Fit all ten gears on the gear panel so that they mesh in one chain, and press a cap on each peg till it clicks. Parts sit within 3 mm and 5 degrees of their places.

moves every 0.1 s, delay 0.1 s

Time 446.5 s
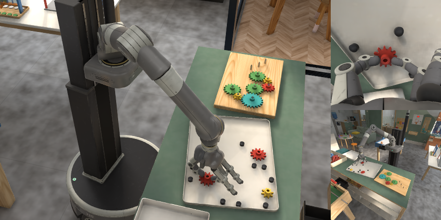C542 R541832514503600498587496451025t500475658i530625657m500523660r470624657e474697550

Rt500504500m500495500
R500501500t500499500m500498499
Rt500501498i500497502m500495497r500497503
Rt500503498i500493506m500493496r500493506
Ri500493506
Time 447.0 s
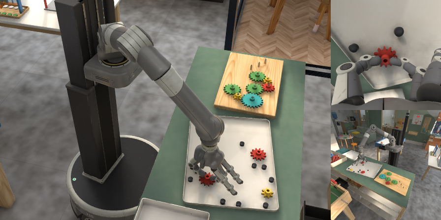C542 R541832514503600498587496451019t500477657i530622659m500519659r470622659e474697550

Rt500504498i500492506m500493497r500492506
R500499500i500492506r500492506
R500494500i500492506r500492506
R500487500t500504499i500492505r500492505
R500477502i500492505r500492505
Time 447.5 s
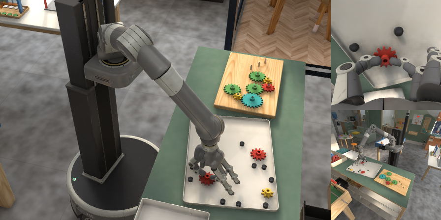C542 R541830514504600498587496451019t500477657i530610668m500519659r470610669e473695551

R502469506i500492505r500493504
R507465516500499500500i500492505m500493497r500493504e495478512
R512467529
R516475539501498501500t500505498i500496502r500495503
R518483546501497501500
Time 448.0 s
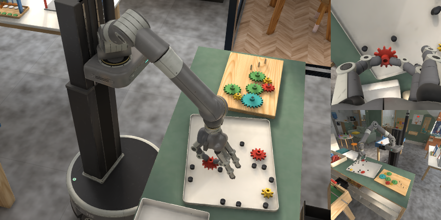C542 R546813526504600498588496453019t500477658i530600675m500519659r470601674e472683559

R519491549500497500500
R519496549500497500500i500498501e513490515
R520498549501497500500e515494513
R520499549501497500500e517495515
R520500550500497500500e518496516
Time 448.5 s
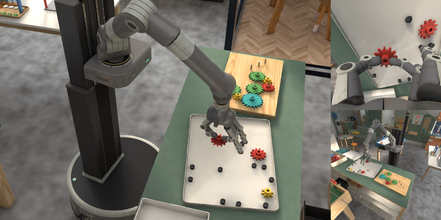C542 R557811553504600498590496458018t500477658i530598675m500519659r470599675e481677568

R519500550500497500500e519497515
R519499550501497500500e520497516
R520500549501497500500e520499516
R520500550500497500500e521501517
R520500550500497500500e521501517
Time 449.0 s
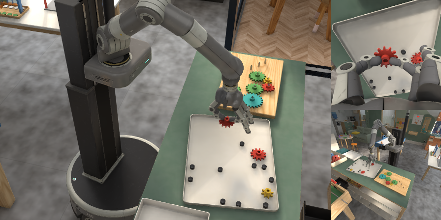C542 R568811580503600499593496463018t500477658i530598676m500519659r470599675e492676577

R519500550500497500500e521502518
R519500549500497500500
R520499549501497499500
R520499549501497499500
R519500550500497500500
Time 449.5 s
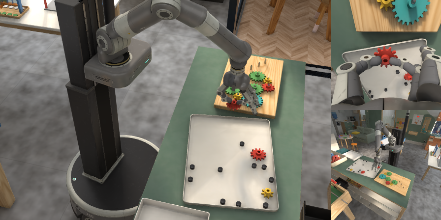C542 R579811608504600499595496468018t500477658i530598676m500519659r470599675e504678588

R520500550500497500500e523509521
R520500550500497500500e522510520
R519500549500497499500e521510522
R519500549500497499500
R520499550500497499500
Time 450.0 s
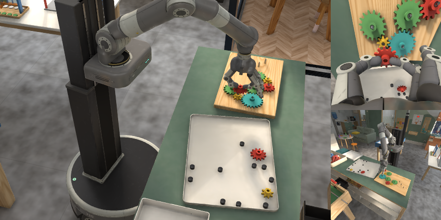C542 R590811635504600499596496473018t500477658i530598676m500519659r470599675e516683601

R519500549500497500500
R519500549501497500500
R520500550501497499500e519517527
R520499550500497499500e518519529
R519500549500497499500
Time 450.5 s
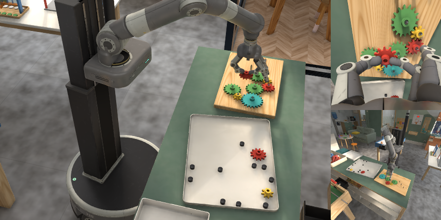C542 R601811663503600499598497478018t500477658i530598676m500519659r470599675e527692616

R519502549500497499500
R519504547500497499500
R517506544500497499500
R514509536500498499500
R511511528501498499500
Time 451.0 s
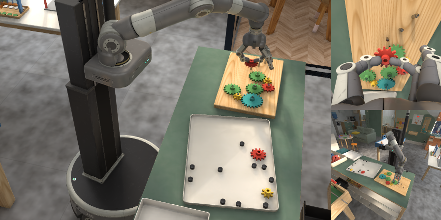C542 R611814687504600499599496483018t500477658i530598676m500519659r470599675e534705635

R507512518
R504512509
R502507503m500493498
R500503500500500500500
hold
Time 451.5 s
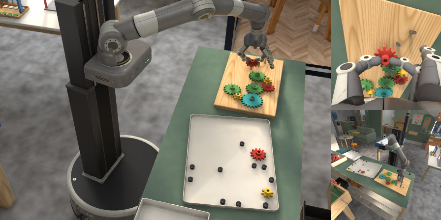C542 R613818692504600500599496484018t500478658i530598676m500519660r470599675e536711640

hold
hold
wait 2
R500501500500501500500
R500503501500503500500
R499505501500504500500
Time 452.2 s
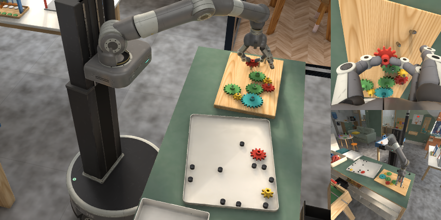C542 R613819692504600500599496483018t500478658i530598676m500519660r470599675e536711640

R500505501
R500505500
R500505500e502505498
R499505500e502504498
R500505500e502504500
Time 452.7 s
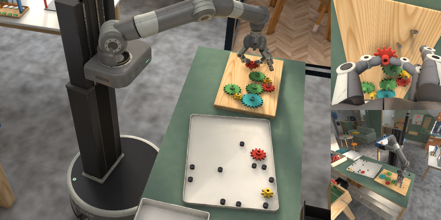C542 R613822693504600500598496480018t500478658i530598676m500519660r470599675e537713640

R500505500
R500505500
R500505499
R500505500
R500505500
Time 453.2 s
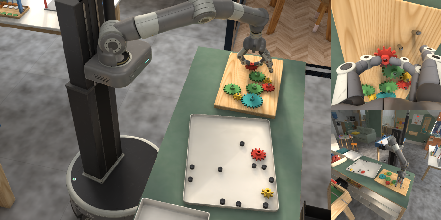C542 R613825693504600500598496480018t500478658i530598676m500519660r470599675e538715640

R499506500
R499506500
R500506500
R500504500
hold
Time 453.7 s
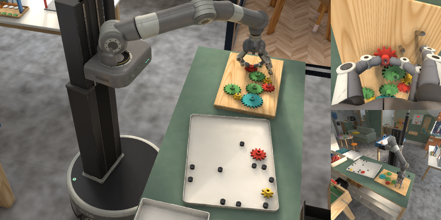C542 R613828693504600500598496480018t500478657i530598676m500519660r470599675e538716641

hold
R500500500t500503499m500496499
R500498500t500501500m500499500
Rt500499500m500501500
Rt500497500m500502500
Rt500496499m500504499
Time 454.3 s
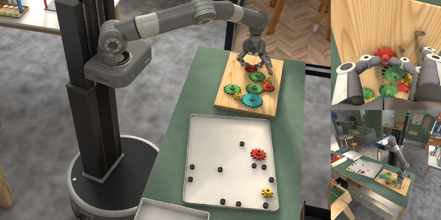C542 R613828693504600500598496480021t500477658i530598676m500521661r470599675e538716641

hold
Rt500498500i500505497r500505497
R500499499i500515491r500514491
R500493499i500520487r500515490
R500486499i500519487r500516489
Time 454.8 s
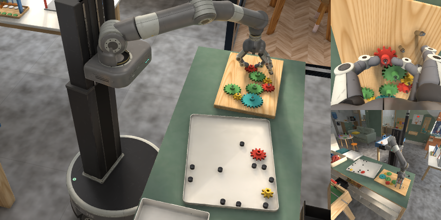C542 R613827693504600500598496480028t500473657i530606671m500524660r470606671e538715640

R499477497500501500500i500514490r500514490
R499471491500503500500i500508493r500511492
R498472474501507500500i500504496
R497479458502511500500i500503497e492476467
R497487448502514500500r500502498e491479461
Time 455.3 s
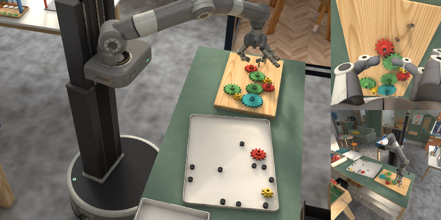C542 R613814685505600500596495473028t500473658i530620661m500524660r470623659e534704632

R496493447502515500500i500505496e491482463
R496496447502515500500i500505496e490485465
R496498446502515500500
R496500445502515499500i500501499
R497500446502514499500i500501499
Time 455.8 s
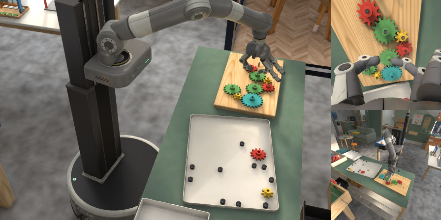C542 R610811656506600503585496447028t500473658i530624658m500524660r470623659e528695612

R496500446502515499500
R496500445501515499500e487493471
R496500446501514499500
R497500446501514499500
R496500446501515499500
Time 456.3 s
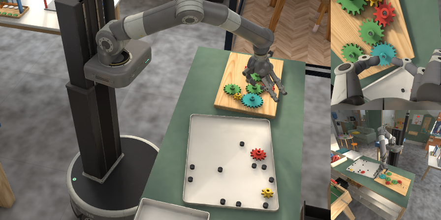C542 R608811626510599503566496425028t500473658i530623658m500524660r470623659e520691597

R496500447502515498500
R496500446501515498500
R496500445501515498500e487500478
R497499447501514498500e487501478
R496500447501514498500e489502480
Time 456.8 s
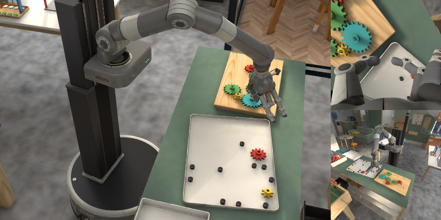C542 R606811596514599503542496409028t500473658i530623658m500524660r470623659e513690585

R496500447500515498500e489502482
R496500446500515498500
R496500446500515498500
R497500446500515498500
R496500447500515497500
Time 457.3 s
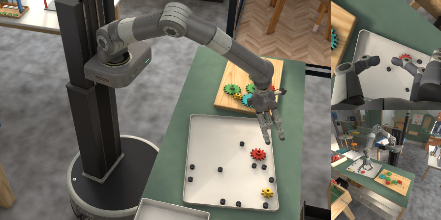C542 R604811566518598499515496401028t500473658i530623658m500524660r470623659e508692576

R496500447500514497500
R496499446500514498500
R496500447500515498500e495512485
R497500447499515497500e495513485
R496500446499515497500
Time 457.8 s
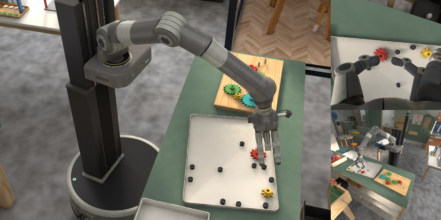C542 R602811537521598494486497401028t500473658i530623658m500524660r470623659e505698568

R496502447499514498500
R497504448499514498500
R497507449498514498500
R496511452498514498500
R497517461498511498500
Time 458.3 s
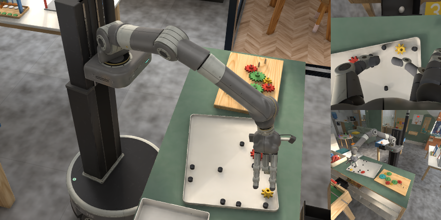C542 R600814507522597487460497408028t500473658i530623658m500524660r470623659e506711562

R499520471499508498500
R500519483499505499500
R500516492
R500510498
R500504499
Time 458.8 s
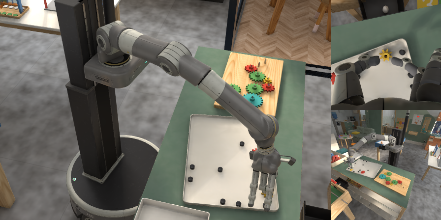C542 R599823496522596484450497413028t500473658i530623658m500524660r470623659e508721560

R500501500
hold
hold
hold
R500505500
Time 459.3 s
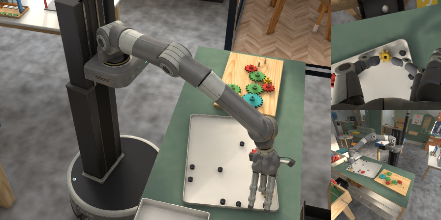C542 R599824496522596483450496413028t500473658i530623658m500524660r470623659e508721560

R500510500
R500515500
R500516499
R500513500e500510497
R500508500e498506497
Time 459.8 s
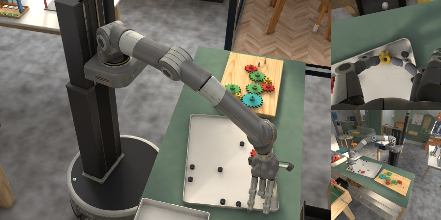C542 R599831496522596484450496413028t500473658i530623658m500524660r470623659e509726560

R499504500
hold
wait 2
R500500500t500505500m500495500r500502498
R500501500
hold
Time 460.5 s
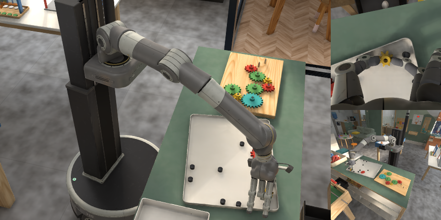C542 R599832496522596483450496413024t500475658i530623658m500522660r470623659e509727559

R500501500t500504500m500495500
Rt500499500i500501499m500498499r500502498
Rt500501499i500498501m500495498r500499500
Rt500502498i500494505m500493496r500495504
Rt500503498i500491507r500493506
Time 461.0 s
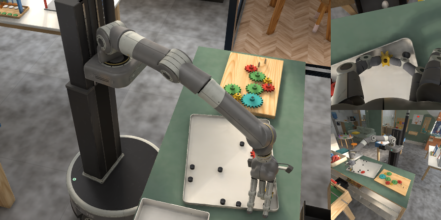C542 R599832496522596483450496413019t500477657i530618662m500519660r470618663e509727559

R500499500t500505498i500493506m500493497r500494505
R500494500i500495504r500495504
R500487501i500497502r500495504
R500476502r500496503
R501468505500499500500
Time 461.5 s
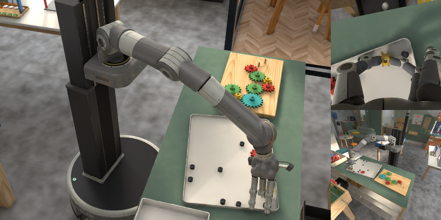C542 R599827496522596483450496413018t500477657i530609669m500518659r470609669e508723560

R502465518500496500500i500498501
R504467532500493500500
R505474543500490500500i500497502r500499500
R506484549500488501500i500496502
R506492552501488501500e496476510
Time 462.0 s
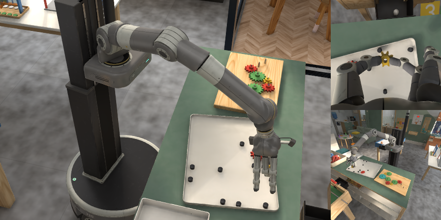C542 R601812514525596486463496407018t500477657i530606671m500518659r470607671e505703565

R507495553501488500500r500496502e496480509
R506498552500488500500i500497502r500494504e499483511
R506499552501488500500i500496502r500493504
R507500553501487500500
R506500552500487501500i500498501r500499500
